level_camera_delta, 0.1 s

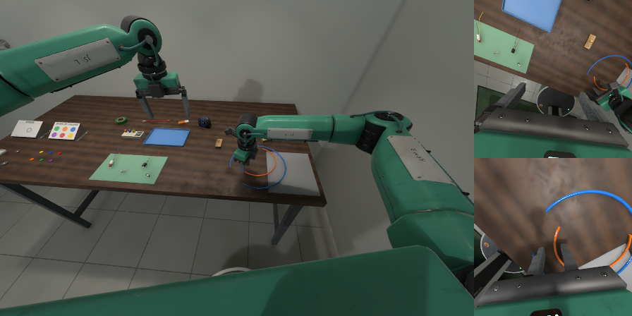R 35 531 438, 0 100 0, 49 1 87, 33. L -226 290 465, 0 100 0, 99 0 12, 110. Camera 1381, 0 74 67, 100 0 0

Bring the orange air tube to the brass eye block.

R501504500500504499500 L500500500500500500500
